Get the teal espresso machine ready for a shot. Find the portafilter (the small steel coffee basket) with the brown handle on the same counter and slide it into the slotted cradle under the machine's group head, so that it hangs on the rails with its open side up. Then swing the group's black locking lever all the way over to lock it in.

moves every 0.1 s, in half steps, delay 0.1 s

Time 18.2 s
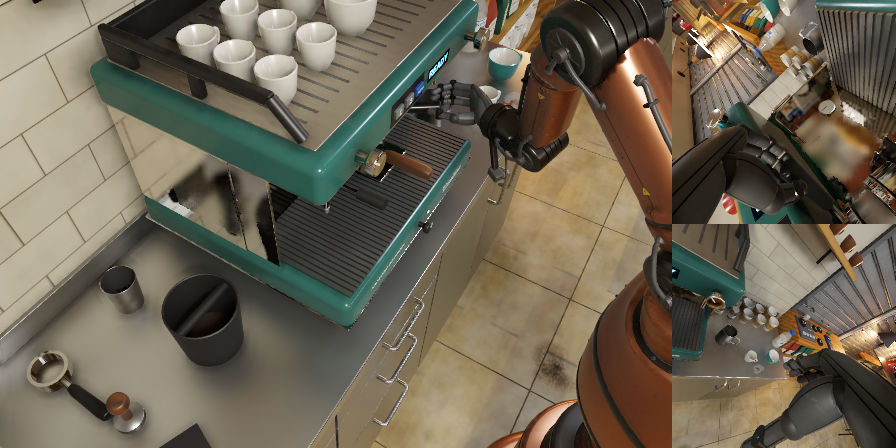C550 R619616462500600501478499598081t513490603i518589604m503590605r489590602e682565386 L541664457406517530469500405017t513478604i517447605m503450604r490450602e568586388

hold
L498502510t501489498i500504499
L501502506t500499500i500499500m500500501
L502500502t500502500i500498500m500498500r500498500
L500500500t500503500i500496500m500496500r500495500
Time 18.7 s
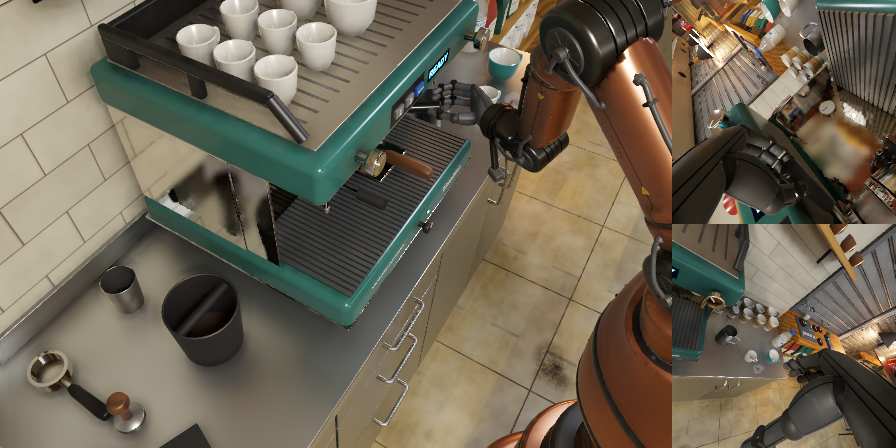C550 R619617462500600500478499598081t513490603i518589604m503590605r489590602e682565386 L541665457406517531468500405020t512480604i517446605m503450605r490450602e568585388

L508500499t501508500i500489500m500487500r500489500
L527500498t501520500i500480501m500482502r500476500
L551498498m500485501
R502500500 L571498498t500509500m500486500
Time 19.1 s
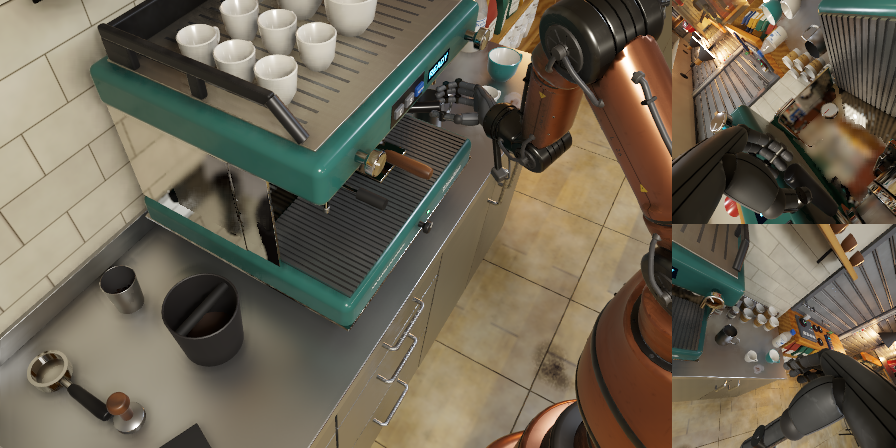C550 R618617463500600500478500598081t513490603i518589604m503590605r489590602e682565386 L545665457407517532468500405047t513493605i517431606m503435606r489433602e570585389

L580496493
L581494487t500498500
L567492485
R500498498 L547494487t500499500e514500510
